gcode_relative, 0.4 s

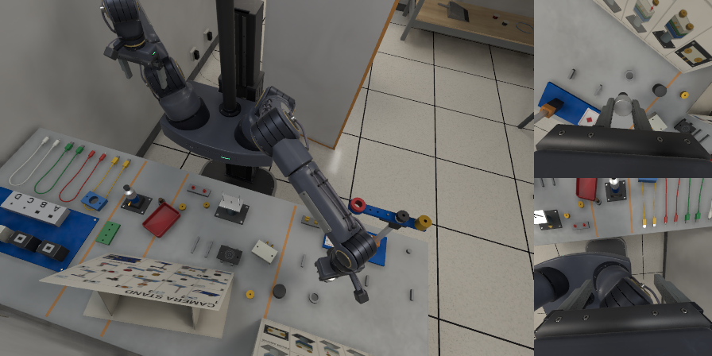R 156 -201 353, 0 0 -100, 0 -100 0, 110. L 507 508 167, 1 0 -100, 50 -86 0, 31. Base. Camera 776 345 1002, -52 -10 -85, -30 95 7

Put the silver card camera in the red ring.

T2 G91 G1 X-40.9 Y4.9 Z62.7 A0.2 B0.1 C16.6 S26.1
